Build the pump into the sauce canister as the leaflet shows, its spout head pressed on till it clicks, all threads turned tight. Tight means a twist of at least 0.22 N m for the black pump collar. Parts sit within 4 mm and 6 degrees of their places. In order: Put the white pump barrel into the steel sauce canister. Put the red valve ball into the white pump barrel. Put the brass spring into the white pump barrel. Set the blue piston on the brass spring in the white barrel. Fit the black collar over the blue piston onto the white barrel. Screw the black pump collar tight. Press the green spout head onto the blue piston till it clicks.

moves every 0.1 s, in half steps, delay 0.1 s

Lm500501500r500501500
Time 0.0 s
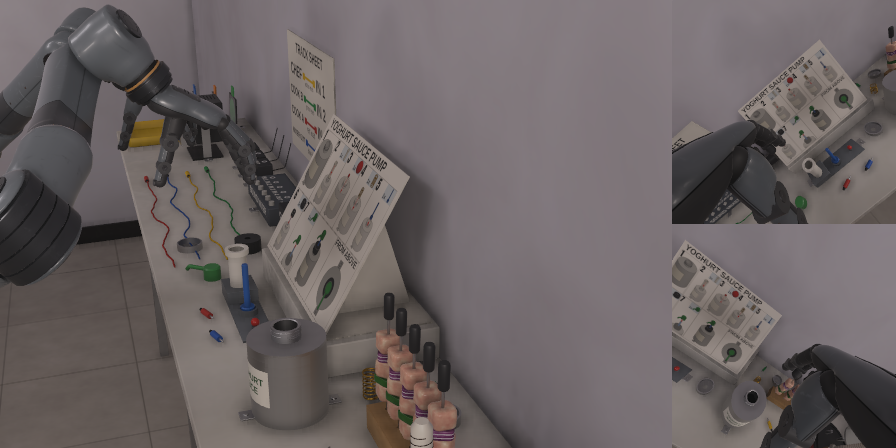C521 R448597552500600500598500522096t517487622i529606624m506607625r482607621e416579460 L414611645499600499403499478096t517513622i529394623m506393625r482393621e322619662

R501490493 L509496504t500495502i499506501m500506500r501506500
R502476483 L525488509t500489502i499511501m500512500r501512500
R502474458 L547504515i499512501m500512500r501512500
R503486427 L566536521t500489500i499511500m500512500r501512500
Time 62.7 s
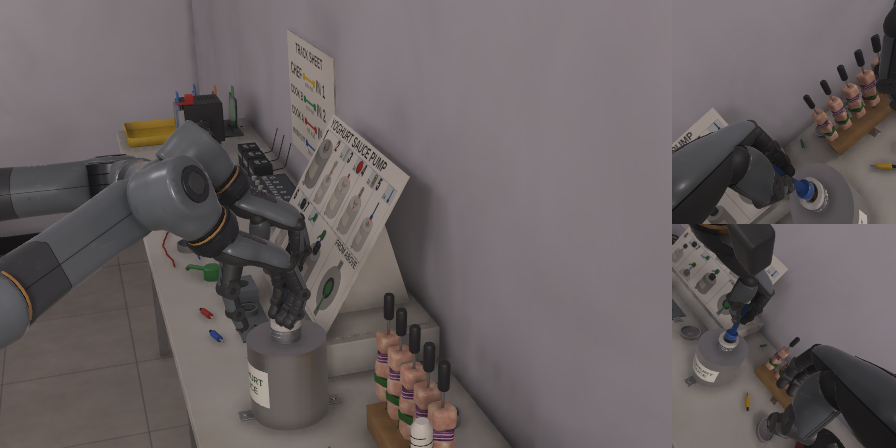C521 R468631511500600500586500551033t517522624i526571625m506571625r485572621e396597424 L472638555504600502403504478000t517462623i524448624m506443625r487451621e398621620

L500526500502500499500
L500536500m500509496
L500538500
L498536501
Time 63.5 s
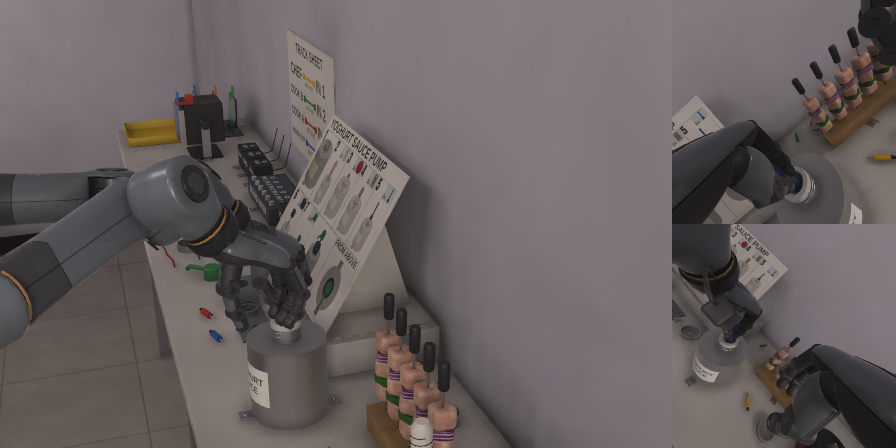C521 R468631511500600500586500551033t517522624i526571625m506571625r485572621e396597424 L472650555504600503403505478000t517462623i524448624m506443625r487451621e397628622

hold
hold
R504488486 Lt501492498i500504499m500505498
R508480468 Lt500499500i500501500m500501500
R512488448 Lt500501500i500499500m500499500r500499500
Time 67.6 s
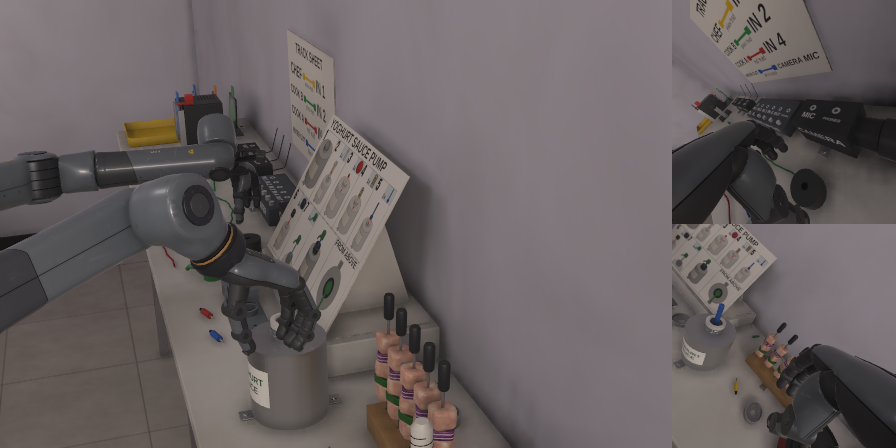C521 R471631496500600500586500551033t517522624i526571625m506571625r485572621e387595420 L443675716499600500483500402077t517500623i528406624m506406624r483406621e353631658

L499542507500494500500
L500522500
hold
hold
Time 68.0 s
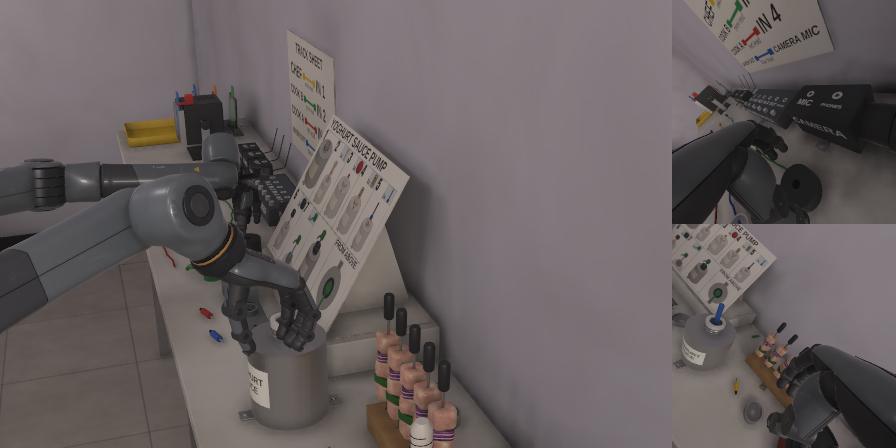C521 R471631496500600500586500551033t517522624i526571625m506571625r485572621e387595420 L443681717499600500485500401077t517500623i528406624m506406624r483406621e354633657

hold
L499510498t500495500i499506500m500505500r500505500
L496520497
L498528496t500495500i499506500m500505500r500505500
L499530498t500495500i499506500m500505500r500505500
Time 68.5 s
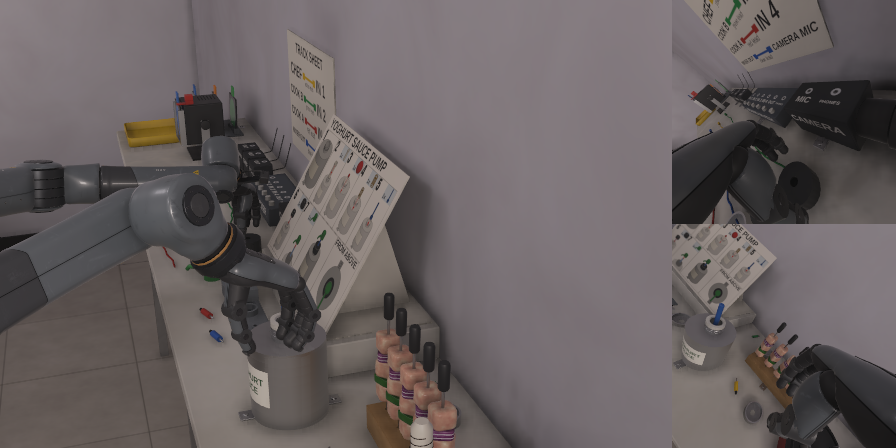C521 R471631496500600500586500551033t517522624i526571625m506571625r485572621e387595420 L442684716499600500485500401068t517496623i527412624m506411624r484411621e354634657

L500528500t500495500i499506500m500505500r500505500
L500518500t500495500i499506500m500505500r500505500
L500508500t500495500i499505500m500505500r500505500
Lt500495500i500505500m500505500r500505500
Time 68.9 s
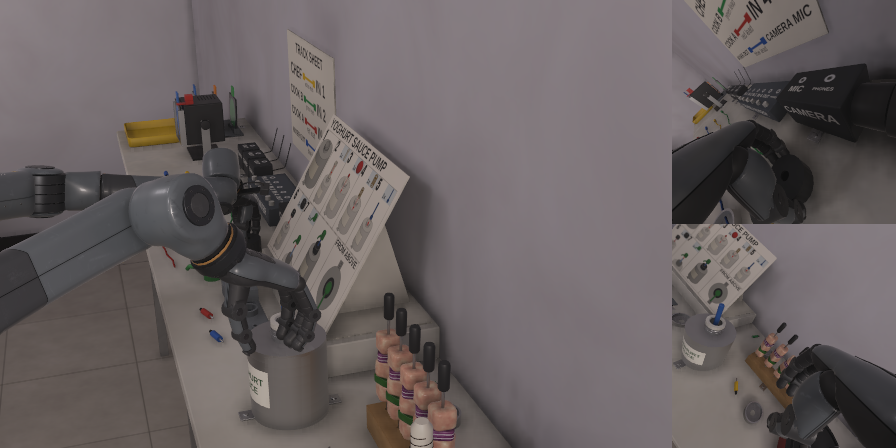C521 R471631496500600500586500551033t517522624i526571625m506571625r485572621e387595420 L442689716499600500485500401058t517491623i527418624m506416624r484416621e354636656

Lt500501500i500500501m500505500r500505500
Lt500501500m500505500r500505500
Lt500499500i500501500m500499500r500505500
Lt501485499i499508499m500502500
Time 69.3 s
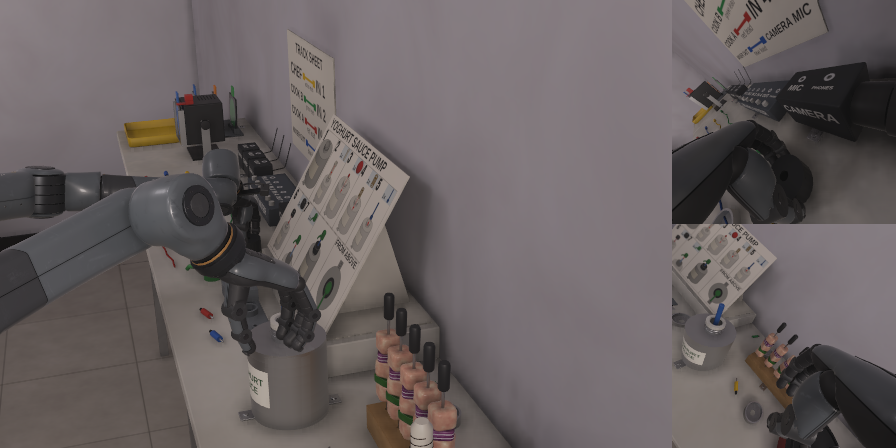C521 R471631496500600500586500551033t517522624i526571625m506571625r485572621e387595420 L442689716499600500485500401054t517491623i527419625m506421624r485422621e354636656

Lt502472496i499514498m500505499
Lt503466493i499519496m500509498
L500496500m500510498
L499476498t504467492i498522495m500512497r500502500
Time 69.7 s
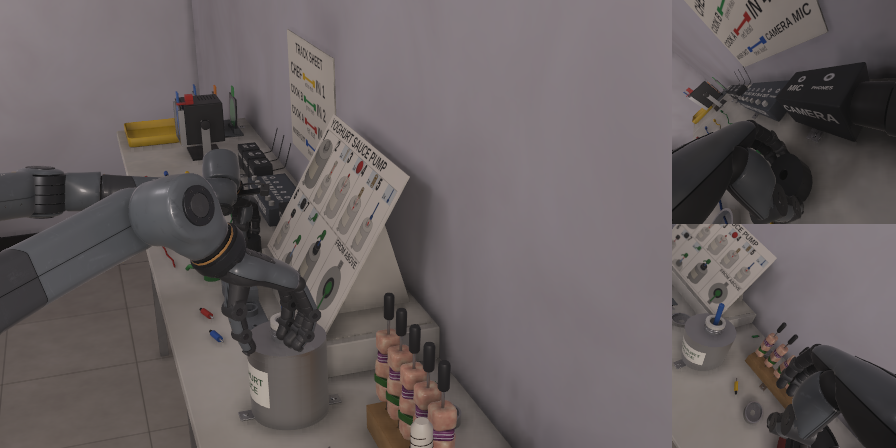C521 R471631496500600500586500551033t517522624i526571625m506571625r485572621e387595420 L442689716499600500485500401050t516487623i527420625m506420625r485425621e354636656

L500450496500498500500
L502426487i498521496r500502500
L504410475500496500500
L508404457e495464507
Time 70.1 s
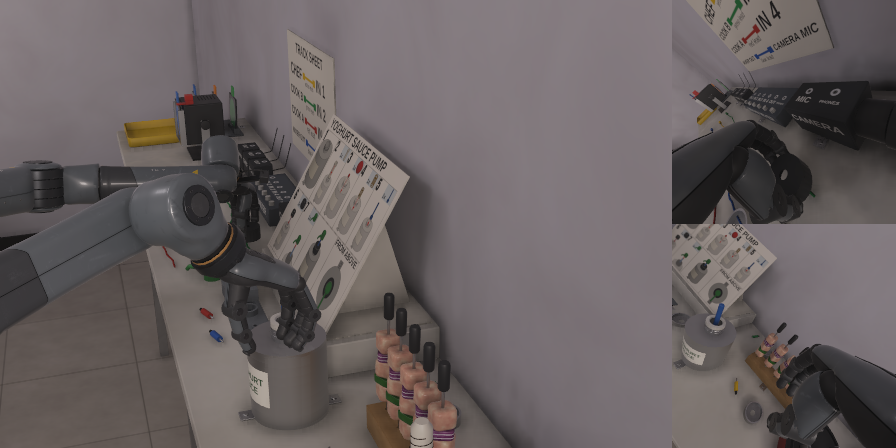C521 R471631496500600500586500551033t517522624i526571625m506571625r485572621e387595420 L443679715500600500486500401049t516486623i527420625m506421624r485427621e354633657

L510412444500496500500e498466505
L514420431500496500500
L517428422500494500500
L516436418498494501500
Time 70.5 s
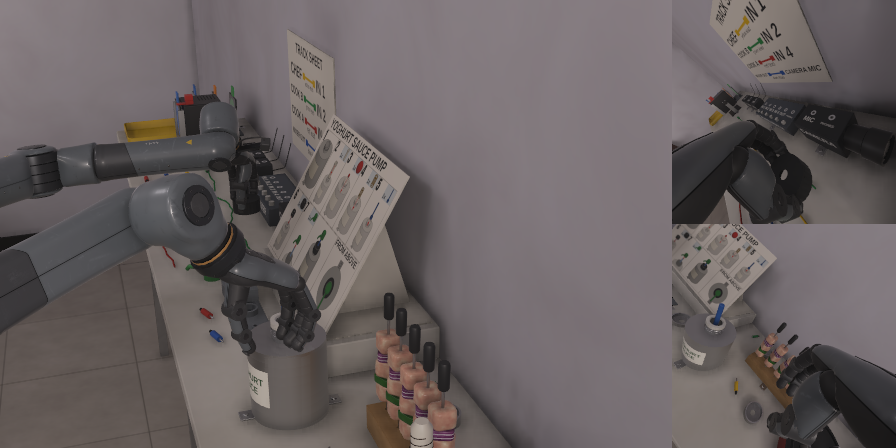C521 R471631496500600500586500551033t517522624i526571625m506571625r485572621e387596420 L445660703500600500489500401049t516486623i527420625m506421624r485428621e353626658

L518440412498496501500
L519448410498496501500
L520452407500494500500
L520456404500494500500e540486485
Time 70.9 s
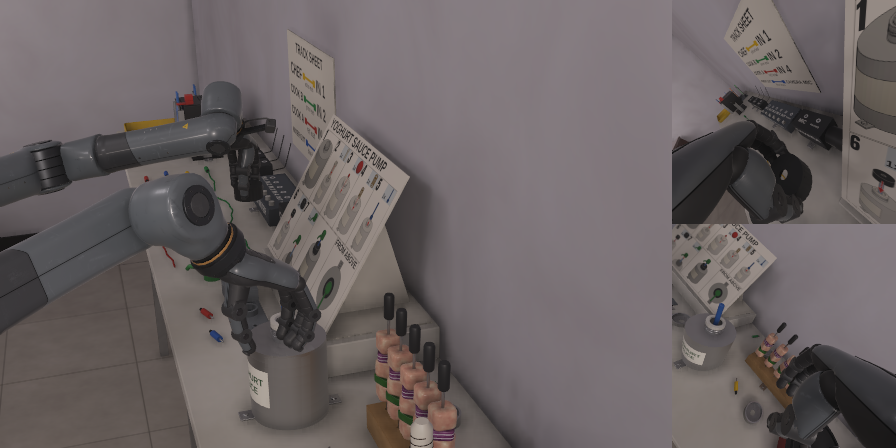C521 R471631496500600500586500551033t517522624i526571625m506571625r485572621e387596420 L449645682500600500494500400049t516486623i527420625m506421624r485428621e361624656

L521458402498496501500e540470485
L522462399498496501500e534448488
L522464399500496500500e526422486
L518466401500494500500e528412480
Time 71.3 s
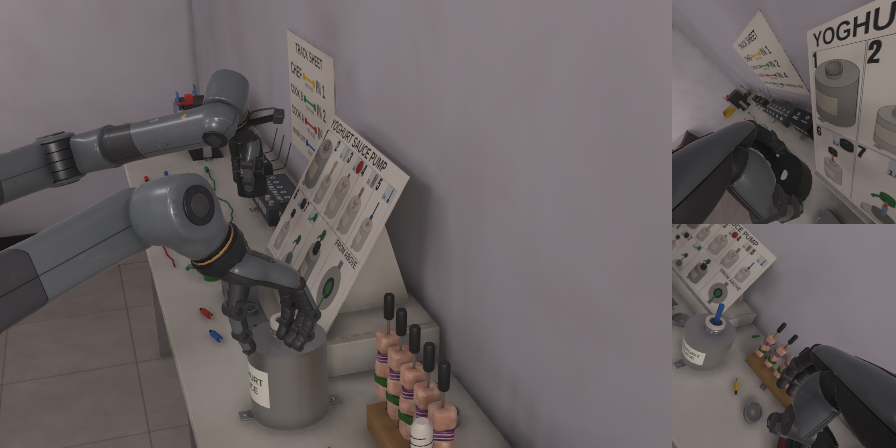C521 R471631496500600500586500551033t517522624i526571625m506571625r485572621e387595420 L453638663500600500497500400049t516486623i527420625m506421624r485428621e366618653

L518468401498494501500e532416471
L518472401498496501500e534420463
L520474400498494501500e535426456
L522476399497494499500e538436449
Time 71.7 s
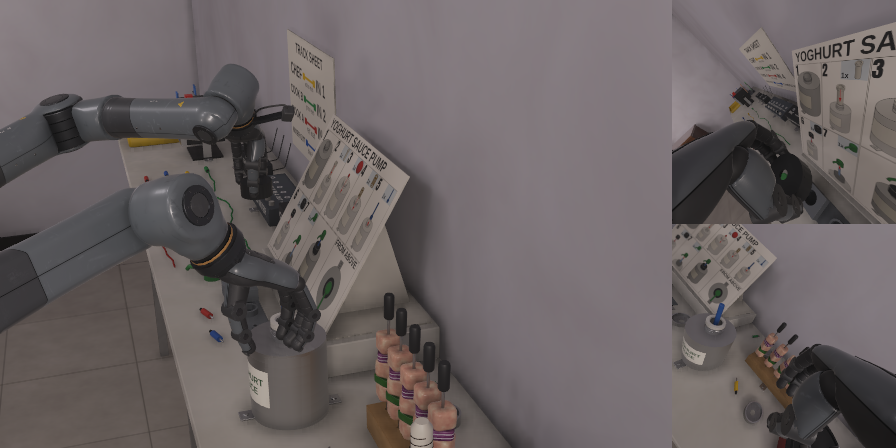C521 R471632496500600500586500551033t517522624i526571625m506571625r485572621e387595420 L457631641500600501501501400049t516486623i527420625m506421624r485428621e373600647

L521478397499496498500e540444444
L521480397500496500500e540450437
L521482397500496500500e542456431
L521484397500494500500t505467492e539462426
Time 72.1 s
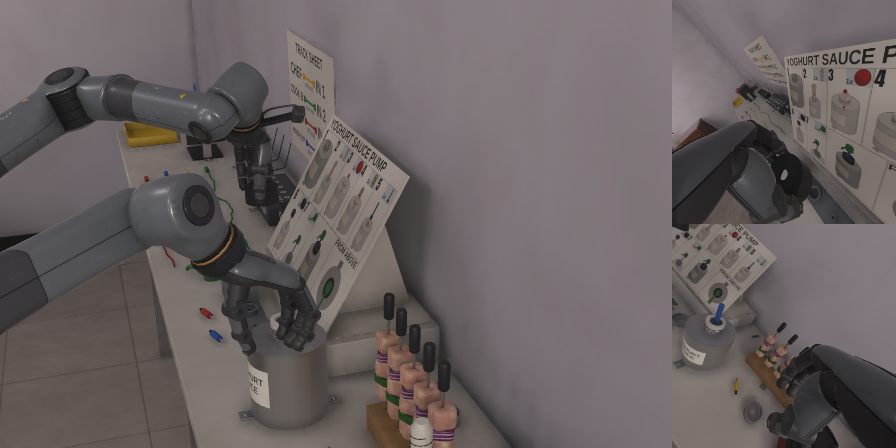C521 R471631496500600500586500551033t517522624i526571625m506571625r485572621e387596420 L462626616500600500506500400049t516486623i527420625m506421624r485428621e384585631

L521488397e539468421
L522490394498496501500e532468414
L520494395497496499500e528464405
L520498395499496498500e522468394
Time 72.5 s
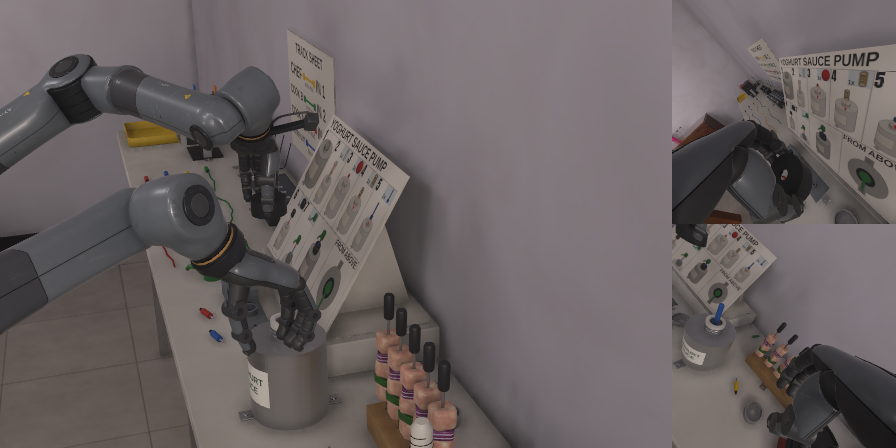C521 R471631496500600500586500551033t517522624i526571625m506571625r485572621e387595420 L466623593499600500510500401049t516486623i527420625m506421624r485428621e391577611

L521500397500496500500e519478385
L521506397500496500500e516490379
L520514400500496500500e511506380
L517526411e511524396
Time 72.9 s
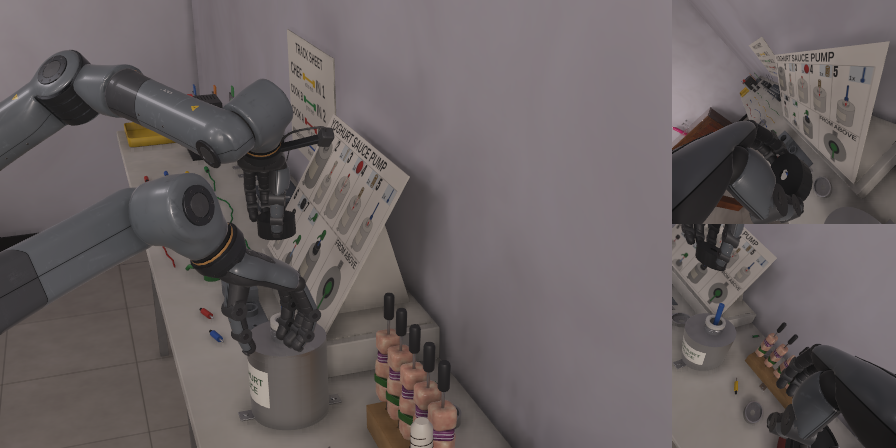C521 R471631496500600500586500551033t517522624i526571625m506571625r485572621e387596420 L471624570499600500513500401049t516486623i527420625m506421624r485428621e395575585

L514536426499498498500e512538423
L510538456499498498500e511534458
L505532484
L501518497
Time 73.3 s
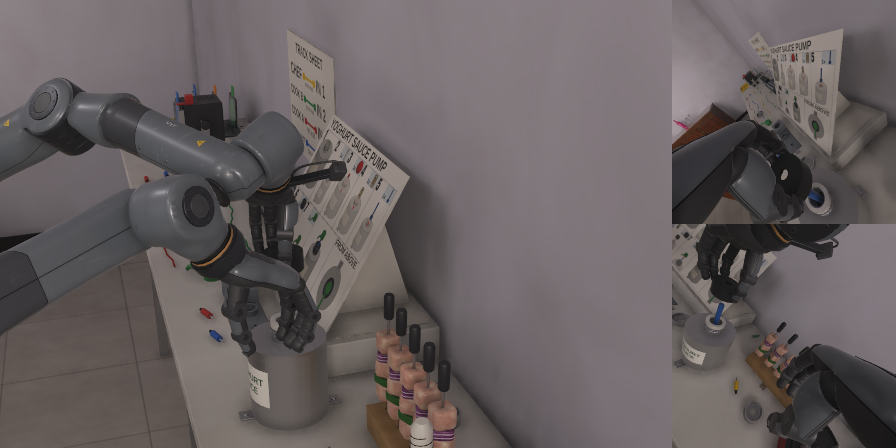C521 R471631496500600500586500551033t517522624i526571625m506571625r485572621e387596420 L473632556500600500515500401049t516486623i527420625m506421624r485428621e397582574

L498508501
hold
hold
L497508499
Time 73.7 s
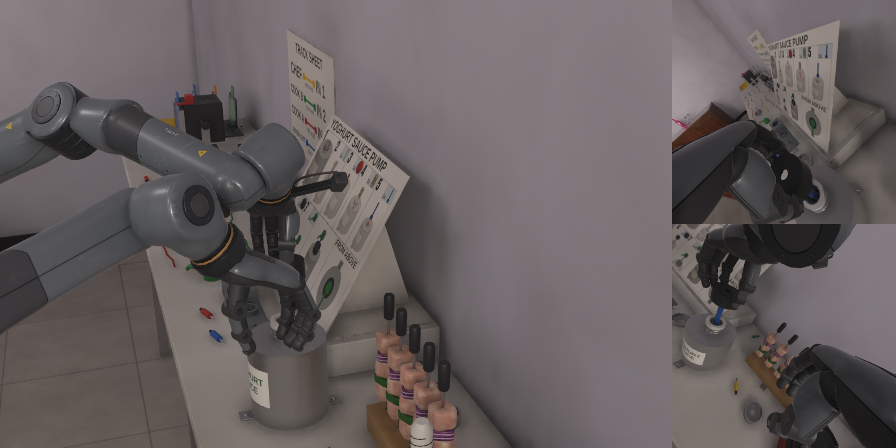C521 R471631496500600500586500551033t517522624i526571625m506571625r485572621e387596420 L473634556500600500515500401049t516486623i527420625m506421624r485428621e397582574

L495518498
L495526498
L497530499
L500530500
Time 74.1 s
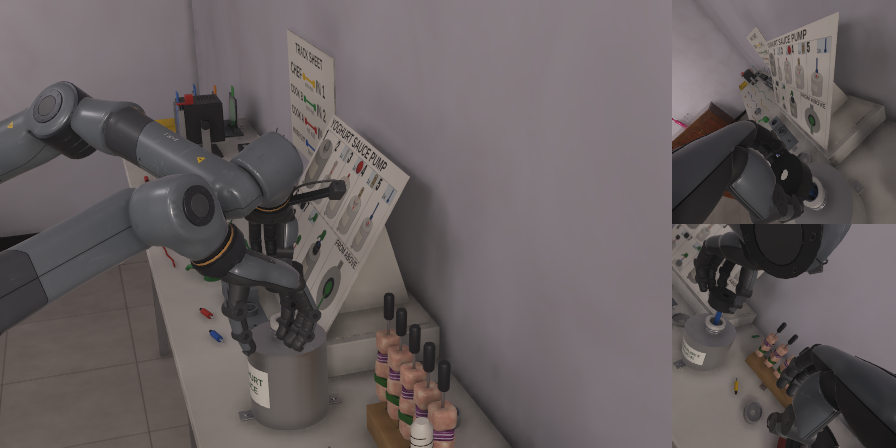C521 R471631496500600500586500551033t517522624i526571625m506571625r485572621e387596420 L472638556500600500515500401049t516486623i527420625m506421624r485428621e397582576

L501530502
L498536501
L498540501
L500540500e505510497
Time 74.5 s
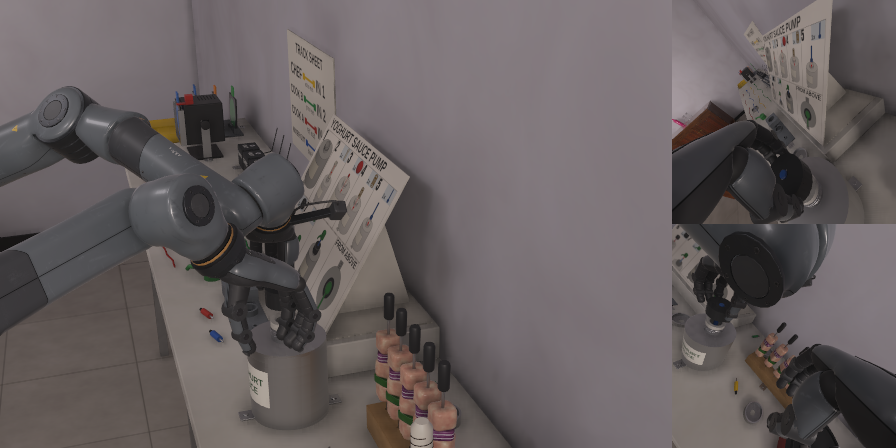C521 R471631496500600500586500551033t517522624i526571625m506571625r485572621e387596420 L472644556500600500515500401049t516486623i527420625m506421624r485428621e398584576

L499540498
L499530498
L498522501
L498512501
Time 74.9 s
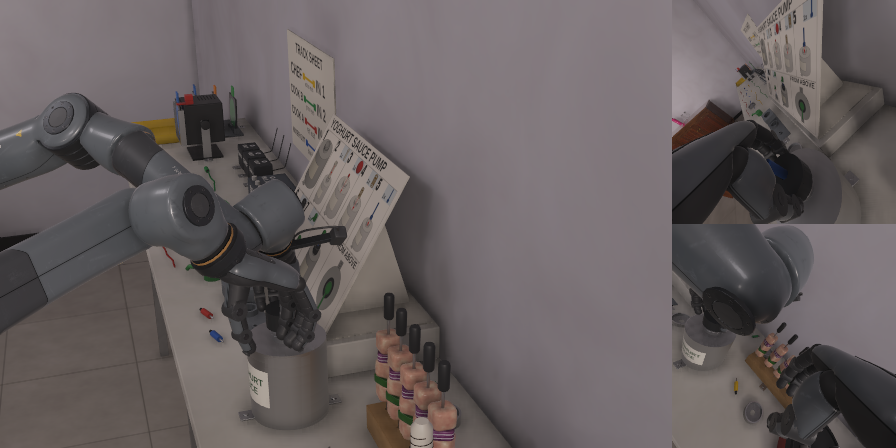C521 R471631496500600500586500551033t517522624i526571625m506571625r485572621e387595420 L472653556500600500515500401049t516486623i527420625m506421624r485428621e400587576

hold
hold
L500500500500542500500
L501500502500586500500e477436563
